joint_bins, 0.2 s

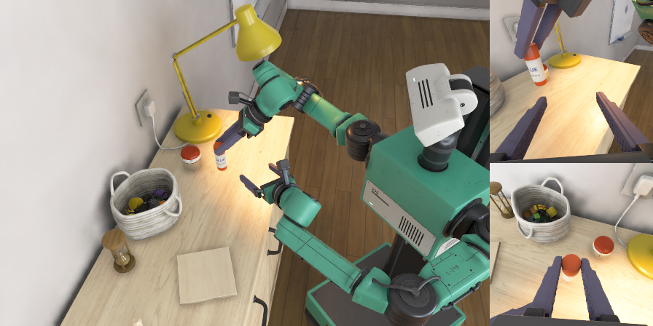R joints 78 88 -33 114 -109 104 47, 420 -388 968, 59 -37 -72, -54 -84 -1, 30. L joints 87 6 -88 83 -55 28 -41, 357 -296 904, -7 -94 -34, -100 7 0, 80. Torso joints 531. Camera 769 367 1717, -35 -62 -70, -85 53 -4

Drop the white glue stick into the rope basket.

151 77 117 89 88 149 118 69 128 130 128 130 127 127 128 255 129
